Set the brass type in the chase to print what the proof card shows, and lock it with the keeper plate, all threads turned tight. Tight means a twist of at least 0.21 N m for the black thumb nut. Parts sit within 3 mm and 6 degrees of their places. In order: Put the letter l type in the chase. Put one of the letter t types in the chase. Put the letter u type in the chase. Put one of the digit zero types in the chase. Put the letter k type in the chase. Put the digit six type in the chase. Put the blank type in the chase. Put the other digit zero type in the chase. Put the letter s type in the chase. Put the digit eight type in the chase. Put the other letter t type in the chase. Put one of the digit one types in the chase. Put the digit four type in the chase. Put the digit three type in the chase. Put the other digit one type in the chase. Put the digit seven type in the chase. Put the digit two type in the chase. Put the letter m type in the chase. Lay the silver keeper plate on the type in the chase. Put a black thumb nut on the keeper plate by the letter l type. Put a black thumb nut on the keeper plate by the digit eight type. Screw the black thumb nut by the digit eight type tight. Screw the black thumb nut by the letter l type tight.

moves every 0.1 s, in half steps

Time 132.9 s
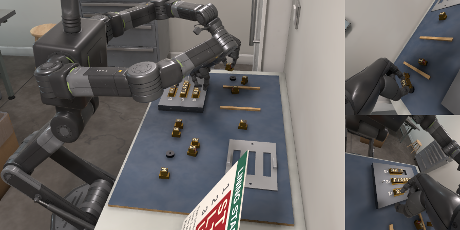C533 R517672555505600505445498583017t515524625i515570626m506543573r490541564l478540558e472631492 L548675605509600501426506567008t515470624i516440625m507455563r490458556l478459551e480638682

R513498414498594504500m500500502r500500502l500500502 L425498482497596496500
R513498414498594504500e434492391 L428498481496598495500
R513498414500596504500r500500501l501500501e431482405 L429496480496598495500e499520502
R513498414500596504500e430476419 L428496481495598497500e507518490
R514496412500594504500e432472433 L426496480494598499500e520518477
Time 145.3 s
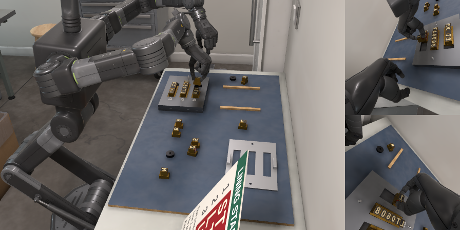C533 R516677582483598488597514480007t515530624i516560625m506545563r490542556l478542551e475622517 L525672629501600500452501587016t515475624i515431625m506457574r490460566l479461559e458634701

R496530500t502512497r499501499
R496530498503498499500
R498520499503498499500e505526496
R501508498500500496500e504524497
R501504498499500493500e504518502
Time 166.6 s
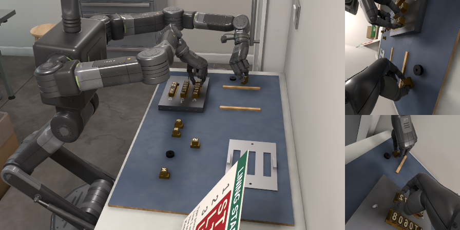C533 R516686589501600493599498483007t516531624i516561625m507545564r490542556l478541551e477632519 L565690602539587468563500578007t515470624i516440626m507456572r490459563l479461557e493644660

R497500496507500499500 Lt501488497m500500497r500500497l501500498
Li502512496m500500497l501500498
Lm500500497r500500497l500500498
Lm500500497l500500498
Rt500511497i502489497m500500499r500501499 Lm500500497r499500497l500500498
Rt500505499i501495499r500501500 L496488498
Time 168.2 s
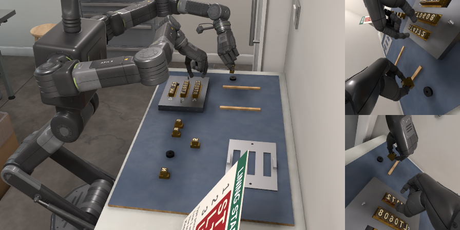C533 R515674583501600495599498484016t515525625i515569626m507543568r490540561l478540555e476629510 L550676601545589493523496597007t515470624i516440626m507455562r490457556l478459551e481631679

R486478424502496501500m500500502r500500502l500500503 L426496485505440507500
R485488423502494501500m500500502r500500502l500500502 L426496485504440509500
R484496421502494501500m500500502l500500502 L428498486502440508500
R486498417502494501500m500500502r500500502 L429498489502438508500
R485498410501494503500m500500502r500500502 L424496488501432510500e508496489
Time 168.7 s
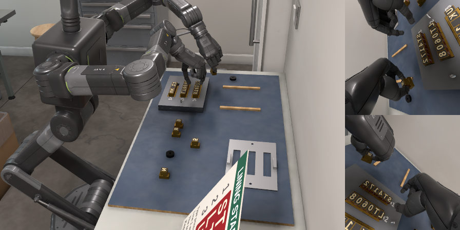C533 R512672563501600497599498489017t515524625i515570626m506543570r490540564l478540559e470629488 L531676599535592519469492595007t515470624i516440626m507455562r490457556l478459551e475619682

R481498401501494503500m500500502l501499501 L419496486500426512500e521500475
R480498391502494501500m500500502 L412496486499418511500e527486458
R480496387502494501500m500500502 L407494486499414511500e530464441
R478498386502492501500 L407496486498414512500e531460430
R480498391502492501500m500501502 L410496490496416511500e527462428
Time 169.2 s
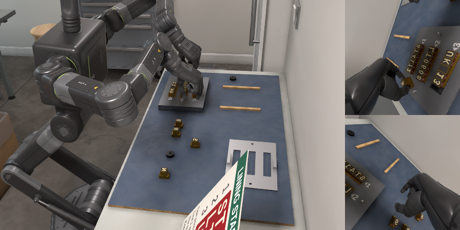C533 R507671534500600499600500495017t515524625i515570626m507543573r490540566l479539560e453633462 L507675596506594532415488551007t515470624i516440626m507455562r490457556l478459551e481614671

R484498412502494501500 L426504494497432510500e523476442
R490496440 L447510496497452505500e517484457
R494498469499498502500 L470510500498472504500
L487506502
R498498499500500500500 L495502502501498503500
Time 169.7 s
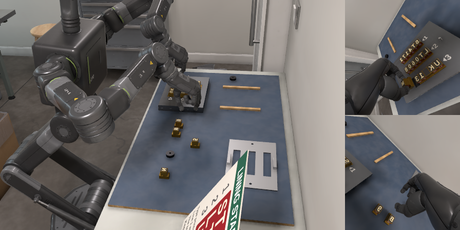C533 R504671520499600500600501499017t515524625i515570626m507544575r490540566l479539560e441635452 L495678595490595529402485516007t515470624i516440626m507455562r490457556l478459551e485610662

R499498502 L497498501501500503500
R497498501
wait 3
L499498502
hold
L499498502
Lt502487497
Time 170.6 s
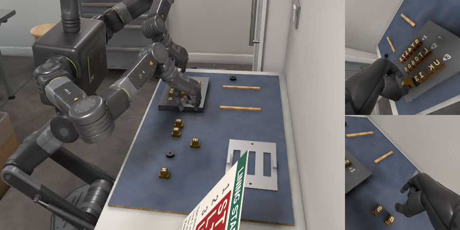C533 R504672520500600500600500499017t515524625i515570626m507544575r490540566l479539560e440635452 L495678595489595529403484516007t515470624i516440626m507455562r490457556l478459551e485610662

hold
hold
L498500504500502500500
L498504504
L499512502501502498500
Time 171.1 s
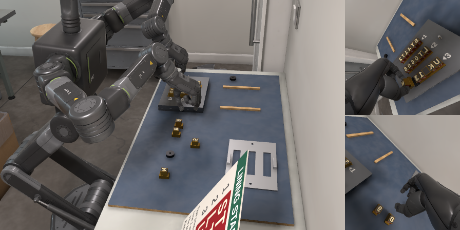C533 R504671520500600500600500499017t515524625i515570626m507544575r490540566l479539560e441635452 L495679596490595530403484517007t516470624i516440626m507455562r490457556l478459551e485611663

L496518498
L496516495
L497510494
L497510496
L498512499
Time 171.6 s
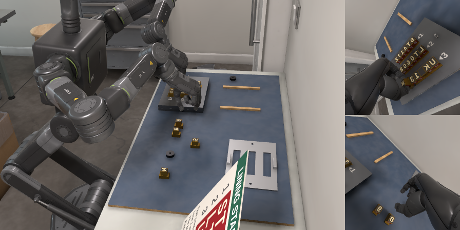C533 R504671520500600500600500499017t515524625i515570626m507544575r490540566l479539560e441635452 L494683594490595530403484517007t516470624i516440626m507455562r490457556l478459551e487612660

L501508498503502495500
L502502496505502487500
L495502497509502475500
L490504497514500471500
L491508495515500476500
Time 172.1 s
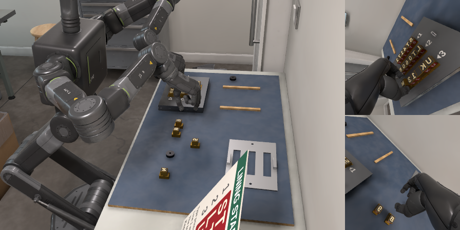C533 R504671520500600500600500499017t515524625i515570626m507544575r490540566l479539560e441635452 L494684594505593536402498518007t515471625i516441626m507455562r490457556l478459551e489611652

L494508494516500488500e510488444
L496506498515500494500e505486457
L497502501511500497500e499484468
hold
L497498501
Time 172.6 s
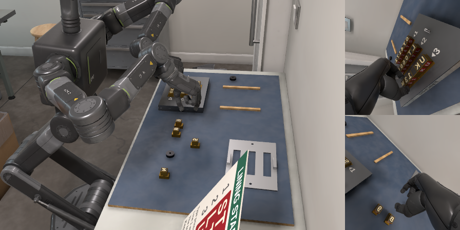C533 R504672520500600500600500499017t515524625i515570626m507544575r490540566l479539560e441635452 L494686593510588546402502518007t515470625i516441626m507455562r490457556l478459551e490609642

hold
hold
Lt501492498i501507498
Lt500498500i500502500
Lt500501500i500499500
Lt500502500i500499500
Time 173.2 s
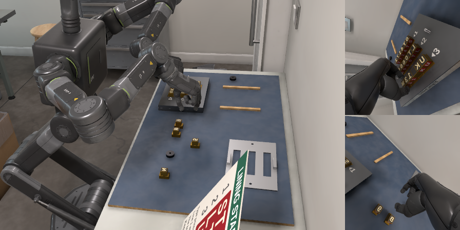C533 R504671520500600500600500499017t515524625i515570626m507544575r490540566l479539560e441635452 L494686593510588546402502518009t515472625i516439626m507455562r490457556l478459551e490609642

Li500498499
Lt500502500i500498500
Lt500504500i499493500m500500502r500501502l500501501
Lt500503500m500503504r500503503l501503503
Lt500501500i500496500m499501507r500502506l501502505
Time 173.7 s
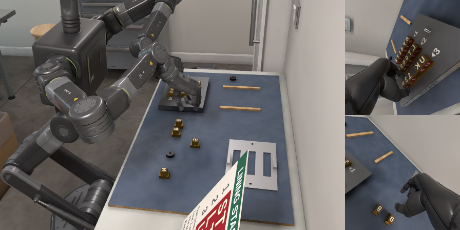C533 R504671520500600500600500499017t515524625i515570626m507544575r490540566l479539560e441635452 L494686593510588546402502518016t515475625i515433626m507456564r490459557l478460552e490609642

Lm499500504r500501504
Lt500499500m500500504r500500503
Lm500500502r500500502l500499503
L499490502m500500502r500500502
L499470502m500500502r500500502l500500503
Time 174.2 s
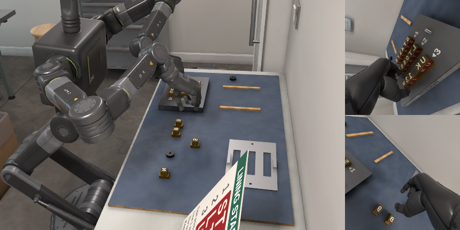C533 R505672520500600500600500499017t515524625i515570626m507544575r490540566l479539560e441635452 L494685593510588546402502518015t515475625i516432626m506457570r490460563l479460558e490608642

L499458497500502500500t500502500i500497500m500500502r500500502
L503472481500512500500t500508500i500492500m500500502r500500502
L511490458499524502500t500514500i500487500m500500502r500500502
L521498427499542502500m500500502e503500474
L527498403497554501500e505502471
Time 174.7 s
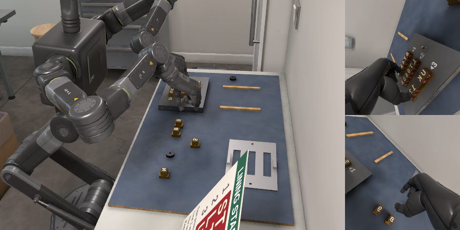C533 R505672520500600500600500499017t515524625i515570626m507544575r490540566l479539560e441635452 L498680582519589542408501540034t515487625i516419626m506457573r490460566l479461559e489606641

L531498392497562501500e506508472
R503496499500496500500t500498500i500502500 L532498387497566501500e510514478
R517496489496488500500t500492500i500507500 L533498388497566501500e510518478
R538498475493476501500t500487500i500512500 L534498387497566501500e511522479
R567500457489458499500 L537498386497568501500e512526474
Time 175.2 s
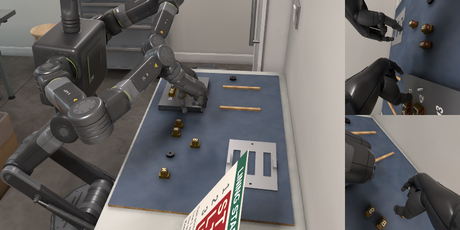C533 R510671516499600496599501512031t515516625i515578626m507544575r490540566l479539560e440636452 L507680551538589525445500584036t515489625i516418626m506457574r490460566l479461559e491609633

R588498443487444495500i500506499 L537496386497566501500e513528473
R599498435483436493500 L536498388496566503500e511530463
R599498435484434491500 L535498394496564503500e509528459
R595498438486438488500 L533496402497560501500
R588496443489442487500 L532496408497556501500
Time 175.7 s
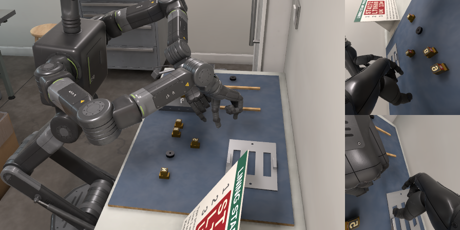C533 R537672498511598486578500563036t515511625i515582625m507544575r490540566l479539560e444638454 L517680521544590501499499600036t515489625i516418626m506457574r490460566l479461559e494615622

R580500445489446487500 L529498413497552501500
R576510448489448487500 L528496415497548501500
R572518451491452488500 L527496421497546501500e501592423
R559534459492460489500 L520498438499538502500
R540538472496472491500 L513500459500528500500
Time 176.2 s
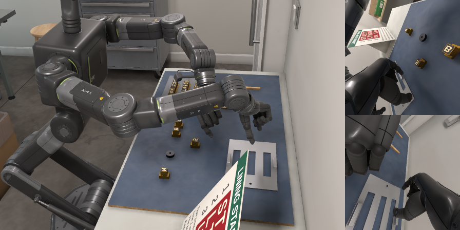C533 R556678485526596487545500589036t515511625i515582625m507544575r490540566l479539560e458642467 L524680500538591485538500593036t515489625i516418626m506457574r490460566l479461559e494634605

R517526486497486494500 L504496480499516497500
hold
R497496501498500499500
L498498504
hold
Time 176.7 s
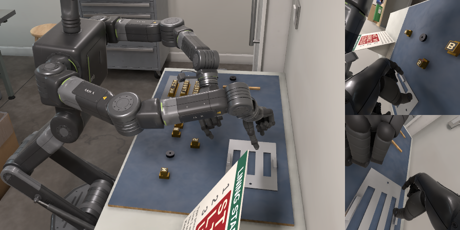C533 R557680484528595487542500591036t515511625i515582625m507544575r490540566l479539560e461643470 L524680498539591482542500591036t515489625i516418626m506457574r490460566l479461559e493636601

B500499501
B499493504
R496496503 B498482511
B497471518
L497498494500500500500 B497460525
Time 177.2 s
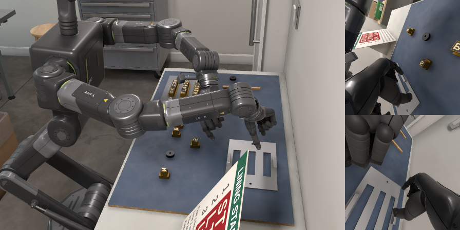C533 R558679482528595488538500592036t515511625i515582625m507544575r490540566l479539560e462643466 L525680496539590484538500592036t515489625i516418626m506457574r490460566l479461559e490636597

B496452529
L497500496 B496448532
B496446534
B496447534
B496450532
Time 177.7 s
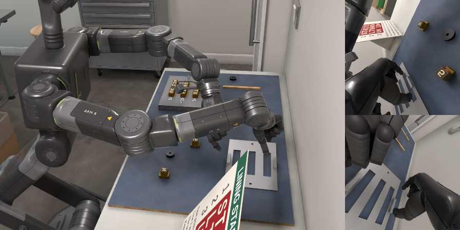C533 R562680474529595492527500596036t515511625i515582625m507544575r490540566l479539560e468644447 L527680483541591489527500596036t515489625i516418626m506457574r490460566l479461559e480636581

B496456527
B497464522
B498475516
B499487508
hold
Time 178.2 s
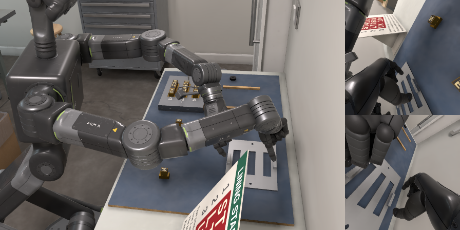C533 R565680471530595494521500598036t515511625i515582625m507544575r490540566l479539560e474643437 L530680477541591491521500598036t515489625i516418626m506457574r490460566l479461559e476636571

hold
hold
hold
hold
hold
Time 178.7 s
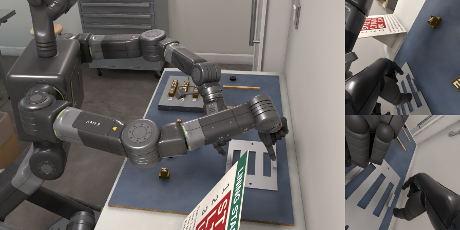C533 R565680471530595494521500598036t515511625i515582625m507544575r490540566l479539560e473643436 L529680477541591491521500598036t515489625i516418626m506457574r490460566l479461559e476636571

hold
hold
hold
hold
R502526501500498500500 L502526501
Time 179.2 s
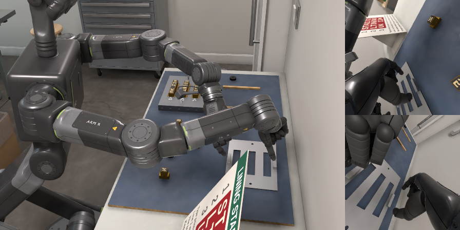C533 R565680471530595494521500598036t515511625i515582625m507544575r490540566l479539560e473643436 L529680478542591491521500598036t515489625i516418626m506457574r490460566l479461559e476636571

R506552501500496500500 L506552501
R508556502 L511554501
R509536500 L512534500
R504520500 L507518499500498500500
R500510500499500497500t500504500i500497501 L502510501t500496500i500502500
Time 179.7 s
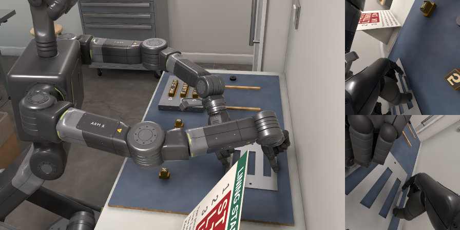C533 R567691471530595495519500598036t515511625i515582625m507544575r490540566l479539560e475648441 L533691477541591492520500598036t515489625i516418626m506457574r490460566l479461559e475643568

Rt500507500i500495501 L499504502t500493500i500505500
Rt500506500i500495500
Rt500505500i500494500 Lt500495500i500505500
Rt500504500i500494500 Lt500496500i500506500
Rt500504500i500494500 Lt500496500i500506500
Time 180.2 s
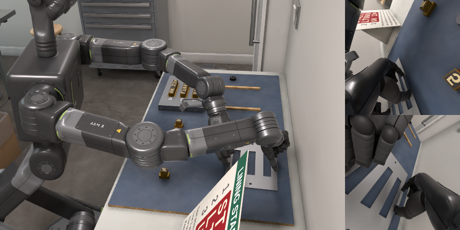C533 R567691471531595494519500598027t514517625i515575626m507544575r490540566l479539560e475649441 L533691477541591492520500598026t515482625i515425626m506457574r490460566l479461559e475644568

Rt501500500i500493500 Lt500501500i500507500
Rt500501499i500497499 Lt500496499i500505499
Rt501509498i501491498m500500499l500501499 Lt501488497i501512497m500500498r500500498l500500498
R497500501t501518497i502484496m500500497r500500497l500500497 Lt501479495i502518495m500500497r500500497l501500497
Rt502523495i503479494 Lt501481496m500500497
Ri503479495m500500497l501500497 Lt501489498i501511498m500500497r500500497l501499497
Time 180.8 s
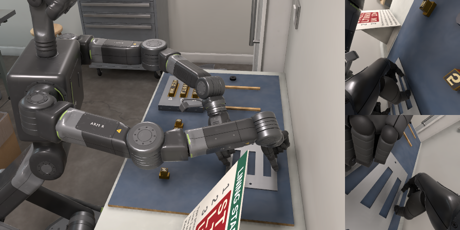C533 R567692471531595494519500598024t514518624i515572625m507544572r491540563l479539557e475649441 L533692477541591492520500598023t515481624i515427625m507457571r490460563l479461557e475644568

Rm500500497r500500497l501501497 Lt501491499i501509499m500500497r500500497
R497500501t502521496m500500497 L499498502m500500497l500500498
Rm500500497r499500497l500500498 Lm500500497r500500497l500500498
Rm500500497r499500497l500500498 L499500502m500500497l500500498
Lm500500497r500499497l500499498
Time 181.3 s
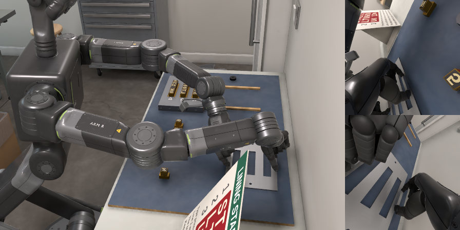C533 R567692471531595494519500598024t514519624i515572625m507544567r490540559l479540554e475649441 L533692477541591491520500598024t515481624i515427626m507457566r490460559l479460553e475644567

Rm500500497r500501497l500501498 Lt501489499i502511498m500500497l500499498
Lt501487498i502513497m500499498
Rm500500497l500501498 L499498502t501484497i502516496r500499499l500499499
R497494501 L498494504t501482497i502517496m500499499l500499499
R496486503m500501498r500502499l500501499 L498486504t501480495i502519495m500499499
R498472504t502517497i503482496 L498472504t501486497i502513497r499499499
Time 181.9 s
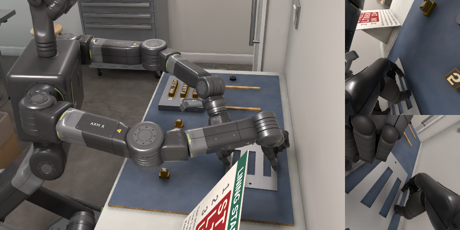C533 R567691471531595494519500598024t515519624i515572625m507544564r490541557l478541551e475648441 L533691477541591492520500598024t515481624i515428625m507456563r490459557l478458551e475644568

R496460503t501511498i502488497m500501499 L496462503t500489498i501511498
R494456503t500509499i501490498 L495458502t501487497i502513497r499499499
R493458505 L494458503t500491499i501509499r500499499e499474497
R489462517t500511498i501489498 L490462515t500490498i501510498
R482468533t501514498i502487498 L485468533t501487498i501512498
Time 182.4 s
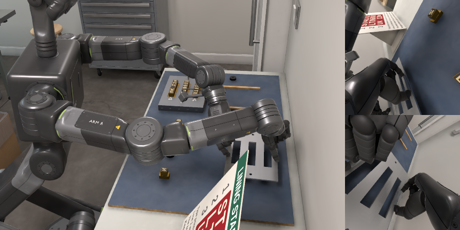C533 R567683471531595494519500598026t515518625i515572625m507545563r490543556l478542551e475644440 L532682478541591492520500598025t515481624i516427626m507455563r490458556l478458551e476637569

R471480557t501516497i502485497e495494484 L471480557t500485498i501515497
R462490577500498500500t501517497i502483496 L462490577t501483497i502517496
R455496592t501519496i502481495 L455496592t501481496i502519495
R451498594t502521495i503479494 L453498595500498500500t501479495i503520494e490490606
R452498597 L453498595i502520495e481488606
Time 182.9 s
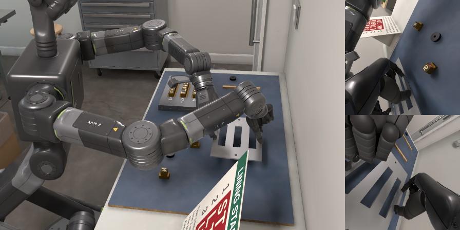C533 R558680492531595494518500598025t515518624i515572625m507545563r490543556l478542551e473645436 L523679498542590492519500598024t515481624i515428625m507455563r490457556l478458551e475634595

R453496595500498500500 L453498595e475492600
R452496597t501521495 L453498595e469492595
R452496597 L453498595
R452496597 L453498595502498501500
R452498597502498501500 L453500595
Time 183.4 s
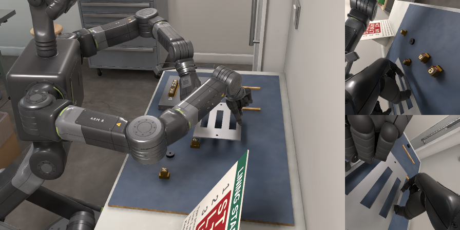C533 R547680514531595494517500598025t515519624i516572626m507545563r490543556l478542551e475644441 L512679520542590492519500598024t515481624i515427625m507455563r490457556l478458551e467632621

R453496595 L455498596e444502586
R452496592500498500500 L455498596499498502500
R451496594 L454498593
R451498594e515488556 L454500593
R454496593500498500500e513486560 L454498593
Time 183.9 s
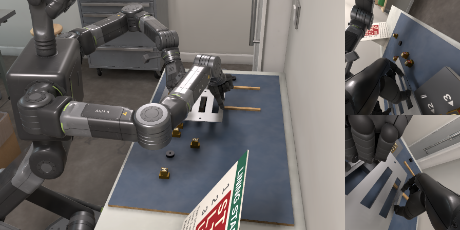C533 R534680543531595495516500599025t515519624i516572626m507545563r490543556l478542551e479642454 L499679548542590492517501599024t515481624i515427625m507455563r490457556l478458551e449635643

R454496593e510490565 L454496593
R452496592e507492570 L454496593502498501500
R453496591e505492571 L455498592
R455498587500498500500e501494573 L457498588
R458498582e498494572 L460498583
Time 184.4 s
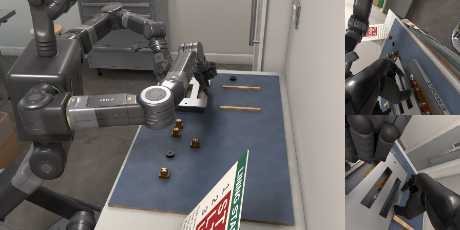C533 R522680568530595495515501599025t515519624i516572626m507545563r490543556l478542551e481640473 L487679573542591493516500599024t515481624i515427625m507455563r490457556l478458551e425638659

R467494562 L468498562
R477496538 L479498539
R489496517 L490498518t500480496
hold
hold
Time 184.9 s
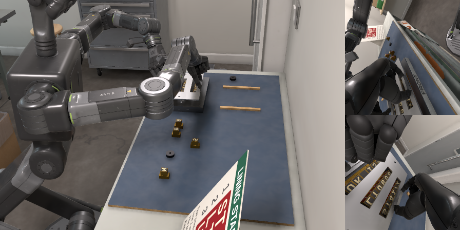C533 R518680578530595495515501599025t515519624i516572626m507545563r490543556l478542551e480639481 L482680583542591493516500599024t515481624i515427625m507455563r490457556l478458551e414639662

L498496499
R498498499 L500496500
R505500498502502496500 L507502504501502498500
R513504498502504496500t503521495 L515508506502504496500
R511504497501504498500 L513508505502504496500
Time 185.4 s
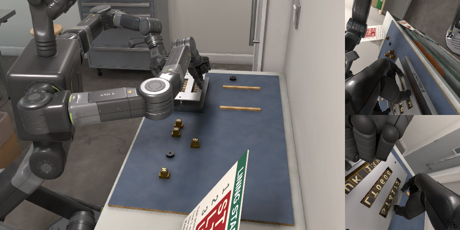C533 R519680578532595495516499599025t515519624i516572626m507545563r490543556l478542551e481640481 L484681584542590493518500598024t515481624i515427625m507455563r490457556l478458551e415640662

R504504497 L504504500
R496504498 L499504497
R496506498 L496506498
R496506498 L498506499
hold
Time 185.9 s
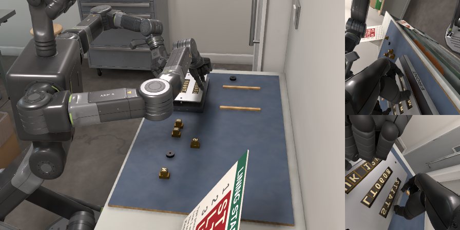C533 R520681578532595495517499599025t515519624i515572625m507545563r490543556l478542551e480640481 L485682584543590493518499598024t514481624i514428625m507455563r490457556l478458551e415640662

hold
R496502498 L499502497
R496498498 L499498497
R496494498 L498496499
R496490498 L498490499
hold
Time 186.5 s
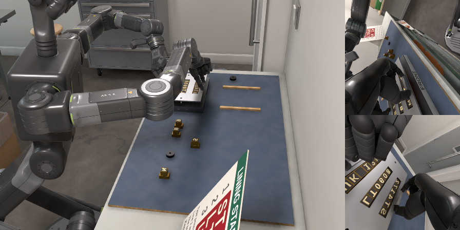C533 R520681578532595495517499599025t516519624i516572625m507545563r490543556l478542551e480640481 L485682584543590493519499598024t515481624i515427625m507455563r490457556l478458551e415640662

hold
hold
hold
R496496498501500498500 L499498497
R496496498499498497500 L498500495499498497500
hold
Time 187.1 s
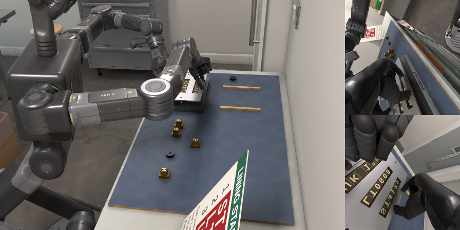C533 R520681578533594495517499599025t516518624i516572625m507545563r490543556l478542551e481640481 L485681584543590493518499598024t515481624i515427625m507455563r490457556l478458551e415640662

hold
R496498498 L498498499
hold
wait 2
Rt501521496 L497498496t500480495
R496498498 L498498495
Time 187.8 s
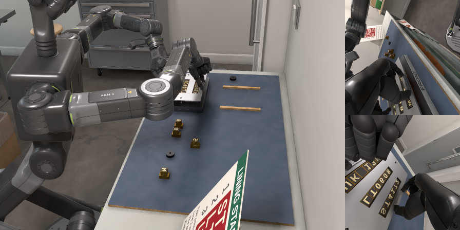C533 R520681578533594495516500599025t516518624i516571625m507545563r490543556l478542551e480640481 L485682584544590493518499598024t515481624i515427625m507455563r490457556l478458551e414640662

L498500495
R498500499 L499500497
R498502499 L498502499
R496502498 L498502499
R496500498
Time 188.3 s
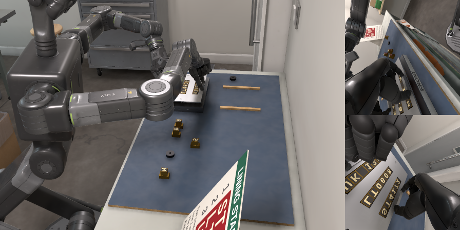C533 R520682578533594495516500599025t515518624i516571625m507545563r490543556l478542551e480641481 L485683584544590493518499598024t515481624i515427625m507455563r490457556l478458551e415640662

L499498497
hold
hold
R496504498 L499504497
R496510498 L498510499
R496510498 L498512499
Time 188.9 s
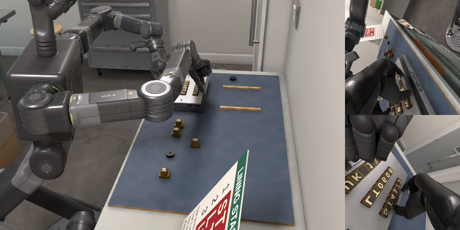C533 R520684578533594495516500599025t515518624i516571625m507545563r490543556l478542551e480641481 L485684584544590493518499598024t515481624i515427625m507455563r490457556l478458551e415641662

R497508496 L499508497
R497504496 L497504496500500500500
R496502498 L497502496
R496498498
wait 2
Rt501511498i501489498 Lt500490498i502510498
Rt499500500i500499500 Lt501500500i500501500
Rt500499500i500501500 Lt500501500i500499500
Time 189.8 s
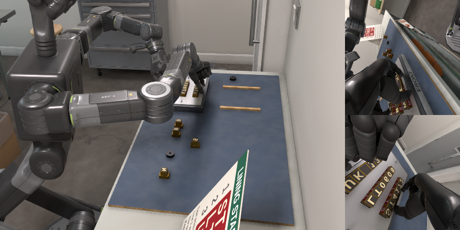C533 R520685578533594495516500599027t515517625i515573626m507545563r490543556l478542551e481643481 L485686584544590492518500598026t515482624i515426625m507455563r490457556l478458551e414641662

Rt500498500i500501500 Lt500501500i500498500
Rt500498500i500502500 Lt500502500i500498500
Rt500498500i500502500 Lt500503500i500497500
R499498497t500493500i500509500m500499504r500500503l500499503 Lt500508500i500491500m500501504r500501504l500501503
Rt500496500i500508500m500498507r500499504 Lt501508500i501490500m500501506
Rm500499508r500498507l501498506 L499500497t501507500i501490500m500500507r500502507l501502506
Rm500500507 Lt501502500m500500506l500501503
